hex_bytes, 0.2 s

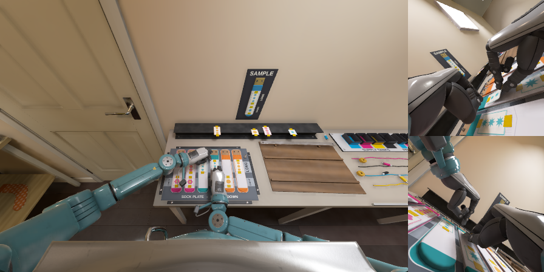R 53 596 289, 0 64 76, 13 -76 64, 0, tips 15 39 124, 17 51 125, 6 44 66. L 29 588 347, 50 81 29, -70 58 -41, 0, tips 21 -44 80, 18 -45 124, 6 -43 75. Base. Head 0 50. Camera 628, 0 77 64, 100 0 0

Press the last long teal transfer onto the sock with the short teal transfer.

800800800800800800FFF80080080080080080080080080081D7E782E800800800FFF800800800800800800800800800800800800800800
